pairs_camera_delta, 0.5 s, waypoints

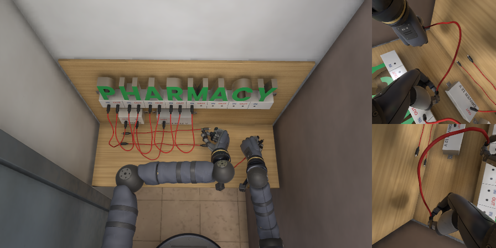R 295 82 1209, 63 -24 74, -66 -66 35, 2, tips 13 34 124, 16 56 126, 7 45 63, -10 43 56, -22 41 51. L 77 43 1121, -63 -43 65, -78 36 -51, 0, tips 14 -37 124, 16 -59 125, 7 -45 63, -10 -43 56, -22 -42 51. Base. Camera 1287, 0 -39 -92

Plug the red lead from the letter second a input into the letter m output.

R: position x=-2 y=-25 z=-17 rotation rx=+0.2 ry=+0.5 rz=-3.2 grip=-2 thumb thumb_x=+2 thumb_y=+10 thumb_z=-3 index index_x=+2 index_y=-10 index_z=-3 middle middle_x=+0 middle_y=-1 middle_z=+0 ring ring_x=+0 ring_y=+0 ring_z=+0 little little_x=+0 little_y=+0 little_z=+0 | L: position x=+9 y=-31 z=-53 rotation rx=-6.0 ry=+0.6 rz=+17.6 grip=+1 thumb thumb_x=+3 thumb_y=-18 thumb_z=-6 index index_x=+3 index_y=+18 index_z=-7 middle middle_x=+0 middle_y=+0 middle_z=+1 ring ring_x=+0 ring_y=+1 ring_z=+0 little little_x=+0 little_y=+0 little_z=+0 | base forward=+0 left=+0 turn_left=+0.0
